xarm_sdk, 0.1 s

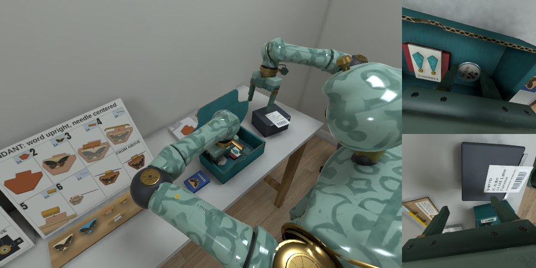R 588 -203 919, -1 25 -97, -100 0 1, 89. L 531 71 821, 15 -1 -99, 0 100 -1, 48. Base. Camera 160 382 1430, 61 -39 -69, -61 -79 -10
right.set_servo_cartesian([588.0, -202.6, 919.3, 179.4, 14.7, -90.1])
right.set_gripper_position(687)
left.set_servo_cartesian([531.0, 71.0, 820.9, -179.3, 8.5, -180.0])
left.set_gripper_position(375)
base.move(0.0, 0.0, 0.0)

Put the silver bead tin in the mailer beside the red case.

right.set_servo_cartesian([588.1, -202.5, 919.2, 179.4, 14.7, -90.1])
left.set_servo_cartesian([530.7, 70.7, 819.2, -179.3, 8.5, -180.0])
left.set_gripper_position(460)
base.move(0.1, 0.0, 0.0)
